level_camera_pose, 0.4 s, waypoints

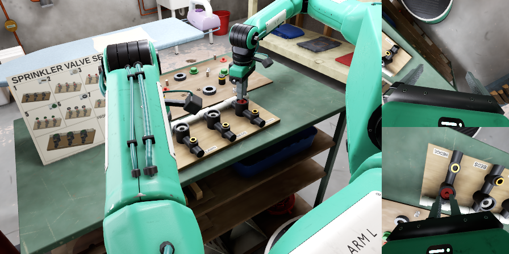R 137 532 872, -1 100 0, -54 0 -84, 21. L -105 389 401, 0 100 0, -37 0 -93, 110. Base. Camera 629, -5 61 79, 100 8 0
R534633468499600500446500416021 L474597350500600500463500407110 B500500500

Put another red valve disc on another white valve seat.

R533630495500600500434500425021
